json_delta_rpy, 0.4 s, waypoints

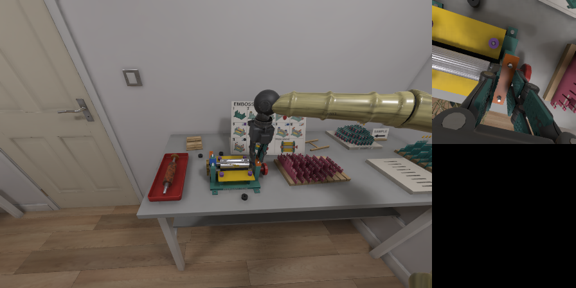R 624 -198 125, 0 0 -100, 1 -100 0, 21. Base. Camera 139 -4 511, 83 -3 -55, -4 -100 0

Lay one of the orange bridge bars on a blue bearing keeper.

{"arm": {"position": {"x": 0.2, "y": 0.5, "z": -0.3}, "rotation": {"roll": 0.1, "pitch": 0.0, "yaw": 0.0}, "grip": 0.31}}
